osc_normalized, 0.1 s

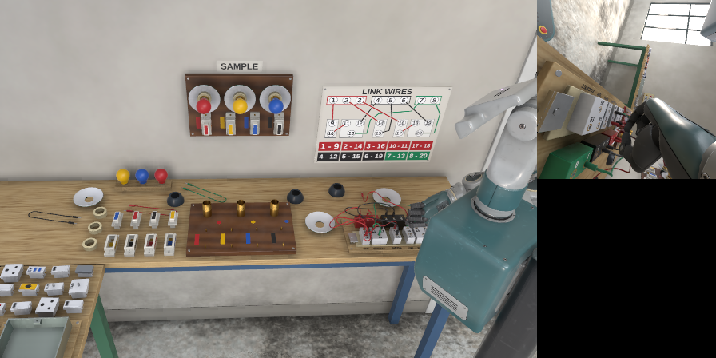R 348 -251 935, 79 27 -55, -33 94 -1, 0, tips 17 38 107, 19 53 109, 7 45 62, -10 43 56, -22 42 51. Base. Camera -188 763 1916, 59 -51 -63, -63 -78 3

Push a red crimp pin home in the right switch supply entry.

[0.000, 0.000, 0.000, 0.000, 0.000, 0.000, 1.00, 0.000, 0.000, 0.000, 0.000, 0.000, 0.000, 0.000, 0.000, 0.000, 0.000, 0.000, 0.000, 0.000, 0.000, 0.000, 0.000, 0.000, 0.000]
